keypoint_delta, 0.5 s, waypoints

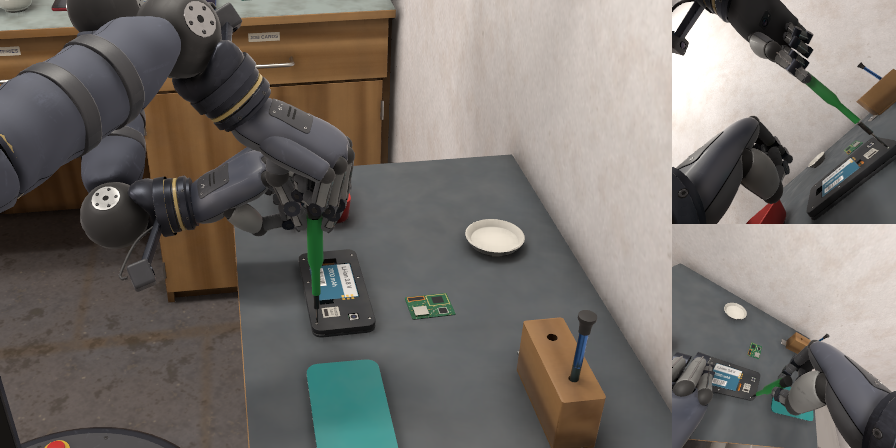R -22 467 708, 3 100 1, 100 -3 -9, 2, tips 17 34 124, 16 57 125, 6 45 63, -10 43 56, -22 42 51. L -25 534 822, 85 49 19, -51 86 6, 0, tips 21 -44 80, 18 -48 125, 6 -43 74, -10 -40 67, -22 -39 60. Base. Camera 1489, 0 56 83, 100 1 0

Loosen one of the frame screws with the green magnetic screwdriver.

R503503498501500492486501516t504528488i506472486m500500501r500499500l500500500 L501500500499500500499500500t500500499i500500500m500500500r500500500l500500500 B500500500
